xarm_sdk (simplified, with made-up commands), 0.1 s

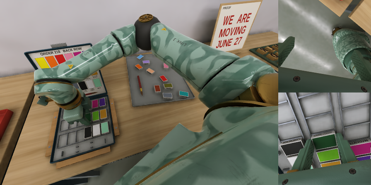R 440 6 24, 0 0 -100, 92 -39 0, 43. L 322 404 193, 0 0 -100, 0 -100 0, 110. Base. Head -39 53. Camera 160 -46 436, 47 -38 -80, -63 -78 0
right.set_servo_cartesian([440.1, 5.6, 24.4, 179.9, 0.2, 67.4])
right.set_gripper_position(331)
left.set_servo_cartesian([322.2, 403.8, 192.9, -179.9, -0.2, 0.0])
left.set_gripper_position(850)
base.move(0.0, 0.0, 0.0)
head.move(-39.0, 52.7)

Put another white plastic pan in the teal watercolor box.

right.set_servo_cartesian([440.1, 3.5, 12.8, 180.1, 0.4, 67.3])
right.set_gripper_position(230)
left.set_servo_cartesian([323.6, 403.3, 192.8, -179.9, -0.1, 0.0])
base.move(0.0, -0.1, 0.0)
head.move(-38.9, 52.7)
